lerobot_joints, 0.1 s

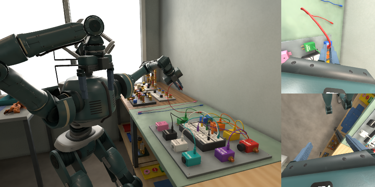R joints 156 44 -110 106 -38 105 -119, 300 -189 367, 0 0 -100, 0 100 0, 110. L joints 15 103 11 130 79 -105 -21, 347 452 245, 33 50 -80, 71 43 56, 10. Torso joints 294. Base. Camera 750 -601 519, -54 80 -27, 83 55 -3
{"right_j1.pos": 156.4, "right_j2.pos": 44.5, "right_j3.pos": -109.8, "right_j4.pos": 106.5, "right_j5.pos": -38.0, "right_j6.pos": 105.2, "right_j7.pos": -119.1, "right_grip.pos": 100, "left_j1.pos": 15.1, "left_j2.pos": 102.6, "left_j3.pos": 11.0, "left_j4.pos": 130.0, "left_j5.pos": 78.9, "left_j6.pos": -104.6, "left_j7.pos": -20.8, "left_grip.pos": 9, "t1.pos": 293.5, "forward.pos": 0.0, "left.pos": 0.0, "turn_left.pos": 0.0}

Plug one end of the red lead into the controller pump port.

{"right_j1.pos": 156.4, "right_j2.pos": 44.5, "right_j3.pos": -109.8, "right_j4.pos": 106.4, "right_j5.pos": -38.0, "right_j6.pos": 105.2, "right_j7.pos": -119.1, "right_grip.pos": 100, "left_j1.pos": 11.8, "left_j2.pos": 106.7, "left_j3.pos": 12.0, "left_j4.pos": 129.5, "left_j5.pos": 81.3, "left_j6.pos": -100.0, "left_j7.pos": -21.9, "left_grip.pos": 0, "t1.pos": 293.4, "forward.pos": -0.2, "left.pos": 0.0, "turn_left.pos": 0.0}
